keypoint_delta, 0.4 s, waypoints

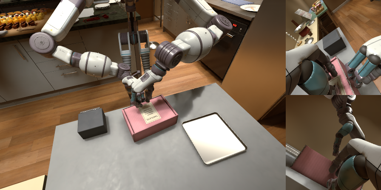R -43 563 498, 31 62 -72, 24 -78 -58, 17, tips 21 39 154, 30 76 155, 6 77 155. L -26 495 435, 2 100 -6, 92 1 39, 23, tips 21 -36 153, 30 -80 154, 6 -80 154. Base. Camera 610, -4 72 69, 100 6 0

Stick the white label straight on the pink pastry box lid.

R470467531497513510505487491t500492500i500509500m500508500 L545458499513499505488499495t500507500i500494500m500493500
